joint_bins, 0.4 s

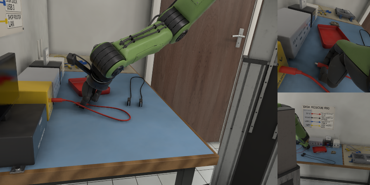R joints 2 36 70 -95 150, 312 -569 -3, 16 -32 -94, -88 -47 1, 0, tips 17 34 106, 19 56 108, 6 44 68, -10 40 60. Torso joints 776. Base. Camera 789 -174 268, -87 -37 -33, -42 90 10

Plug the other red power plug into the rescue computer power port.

126 131 137 120 128 0 129 136 124 130 121 123 128 128 126 128 129 126 128 128 128 128
